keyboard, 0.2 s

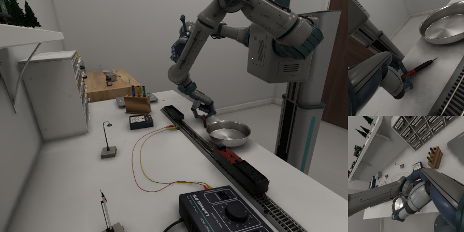R 43 83 943, 34 20 -92, -84 50 -20, 93, tips 15 -10 122, 21 103 119, 4 105 123, -13 105 119, -28 101 98. L 112 360 814, -2 99 -10, -100 -2 4, 0, tips 19 -36 104, 21 -56 103, 7 -32 69, -8 -28 65, -17 -31 57. Camera 364, -2 38 92, 100 5 0

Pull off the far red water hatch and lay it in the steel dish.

L> f3
